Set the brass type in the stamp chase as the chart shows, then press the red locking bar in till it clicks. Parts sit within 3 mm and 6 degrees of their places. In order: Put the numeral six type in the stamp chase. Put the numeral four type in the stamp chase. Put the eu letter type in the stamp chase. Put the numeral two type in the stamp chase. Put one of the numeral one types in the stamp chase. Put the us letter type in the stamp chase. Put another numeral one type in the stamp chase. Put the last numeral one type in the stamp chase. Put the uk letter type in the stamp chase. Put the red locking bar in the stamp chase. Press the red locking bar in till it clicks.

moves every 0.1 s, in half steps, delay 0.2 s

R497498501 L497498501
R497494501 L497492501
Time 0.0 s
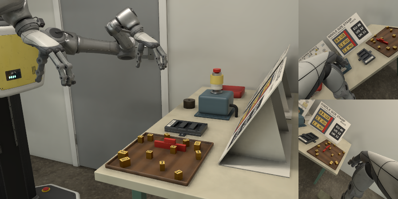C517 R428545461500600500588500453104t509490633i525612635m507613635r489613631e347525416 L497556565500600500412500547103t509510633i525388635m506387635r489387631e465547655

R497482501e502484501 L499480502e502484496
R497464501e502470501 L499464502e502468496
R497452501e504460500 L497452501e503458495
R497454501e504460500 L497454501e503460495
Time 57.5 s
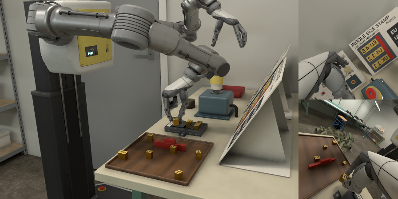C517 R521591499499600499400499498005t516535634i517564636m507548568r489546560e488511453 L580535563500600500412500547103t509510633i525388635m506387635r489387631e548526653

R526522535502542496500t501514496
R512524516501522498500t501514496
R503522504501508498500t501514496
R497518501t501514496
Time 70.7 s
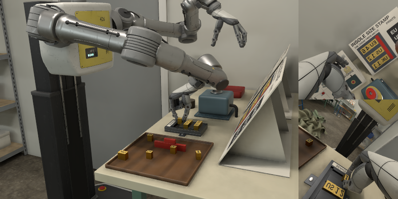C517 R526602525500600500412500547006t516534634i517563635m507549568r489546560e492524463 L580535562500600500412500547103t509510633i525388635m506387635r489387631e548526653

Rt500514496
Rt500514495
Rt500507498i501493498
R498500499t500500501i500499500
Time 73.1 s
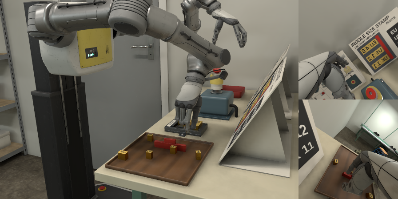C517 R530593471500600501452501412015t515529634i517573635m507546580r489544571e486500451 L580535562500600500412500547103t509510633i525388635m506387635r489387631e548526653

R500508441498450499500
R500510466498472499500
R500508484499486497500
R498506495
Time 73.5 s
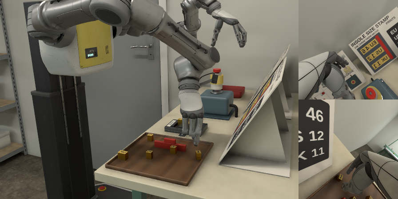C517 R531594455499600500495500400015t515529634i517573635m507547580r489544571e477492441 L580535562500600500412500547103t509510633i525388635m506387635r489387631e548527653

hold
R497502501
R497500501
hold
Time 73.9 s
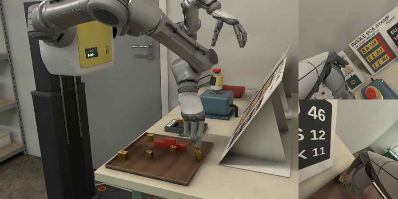C517 R532596454500600500499500400015t515529634i517572635m507547580r489544571e476492440 L580535562500600500412500547103t509510633i525388635m506387635r489387631e548527653

hold
R501506498t500501500
R502514496
R502522496
R504526497500500500500
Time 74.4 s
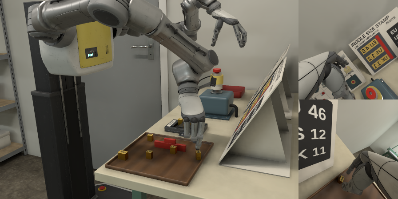C517 R532597454500600500499500400015t515529634i517572635m507547580r489544571e476493440 L580535562500600500412500547103t509510633i525388635m506387635r489387631e548526653

R501524498
R498518499t500501500i500498500
Rt501504500i500495500
R497502501t501504500
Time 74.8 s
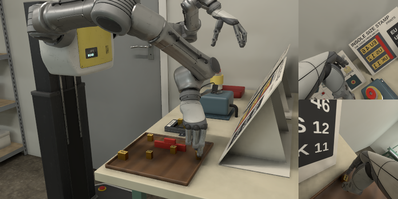C517 R533603453500600500499500400014t515530634i517572635m507547580r489544571e478498441 L580535562500600500412500547103t509510633i525388635m506387635r489387631e548526653

Rt501504500i500495500
Rt500504500i500495500
Ri501494500
Rt500499500i500498499
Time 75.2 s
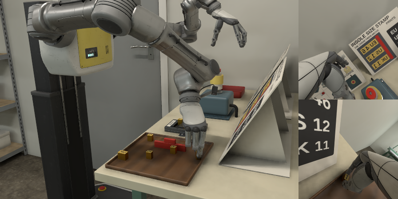C517 R533603453500600500499500400007t516534634i517567636m507547581r489544571e478498441 L580535562500600500412500547103t509510633i525388635m506387635r489387631e548526653

R498490499t500505498i501493497m500500499r500500499
R498478499t501512496i502489496m500500496r500500497
R497464501t501516495i502487496
R495456502500502500500t501515496m500500497r500500497
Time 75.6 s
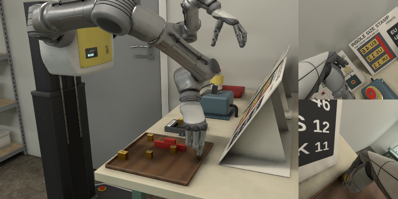C517 R533602453500600500499500400006t516534634i517564635m507547580r489544571e478498441 L580535562500600500412500547103t509510633i525388635m506387635r489387631e548527653

R496456507500508500500t501514496m500500497r500500497
R496462520500518500500t501513496m500500497r500500497
R494474545500540500500t501513496m500500497r500501497
R490486568500560500500t501513496m500500497r500501497
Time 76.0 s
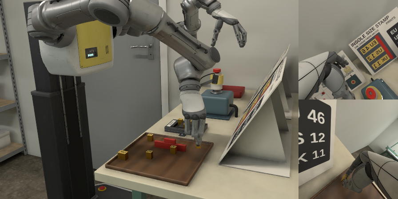C517 R532593455500600500494500400004t516536634i517565635m507548575r489544566e477492441 L580535562500600500412500547103t509510633i525388635m506387635r489387631e548526653

R488496585499574502500t501513496m500500497r500501497
R486500593502582501500t501513496m500500497r500501497
R486502597502586501500t501513496m500500497
R486500597502586501500t501513496m500500497r500501498
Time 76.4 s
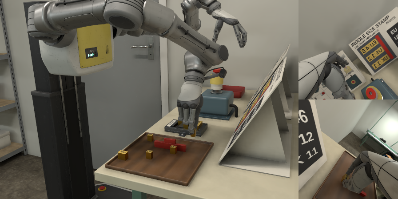C517 R531591470501600500450500414004t516536634i517565635m507548572r489545562e484496448 L580535563500600500412500547103t509510633i525388635m506387635r489387631e548526653

R483500598502586501500t501513496m500501497r500501499
R483500598502586501500t501513496e515548527
R484500596502586501500t501513496e508542518
R484502596502588501500t501513496e501544507
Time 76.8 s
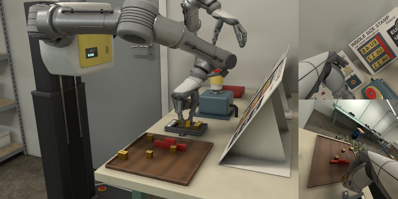C517 R528591492500600499407500462005t516536634i517565635m507549568r489546560e490507457 L580535562500600500412500547103t509510633i525388635m506387635r489387631e548526653

R486506593503584499500t501513496e497540501
R487510582503576499500t501513496e492538493
R489514562503558499500t501513496
R491520541503538499500t501513496
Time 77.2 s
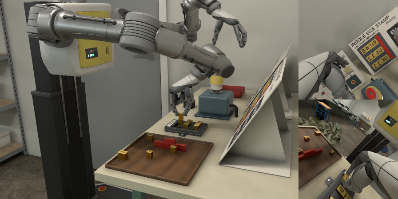C517 R526592512500600499403500524005t516536634i517565635m507549567r489546560e491515459 L580535562500600500412500547103t509510633i525388635m506387635r489387631e548527653

R495522522503520499500t501513496
R496524507t501513496
R497518501t501513496
R496512498t501513496
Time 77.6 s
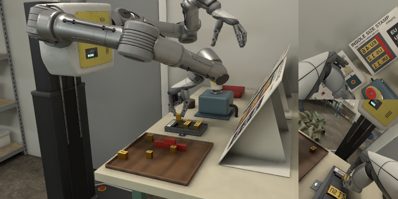C517 R525596520500600499412500547005t516536634i517565635m507549567r489546560e490520458 L580535562500600500412500547103t509510633i525388635m506387635r489387631e548527653

Rt501513496
Rt501513496
Rt501513496
Rt501513496
